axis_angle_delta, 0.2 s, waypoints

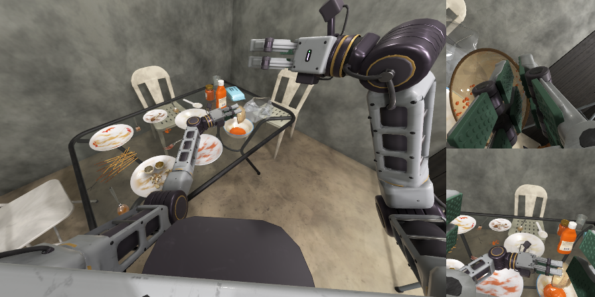R 531 -77 504, 69 70 -18, 67 -72 -21, 112. L 804 -23 178, 51 -85 11, -40 -12 91, 10. Camera 107 4 617, 69 4 -72, 6 -100 0

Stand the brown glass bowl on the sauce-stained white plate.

right rotation: -0.55 -0.83 -0.05 0.1
left position: 0.0 0.6 0.0; rotation: -0.93 -0.04 0.35 4.2; gripper: 0.0
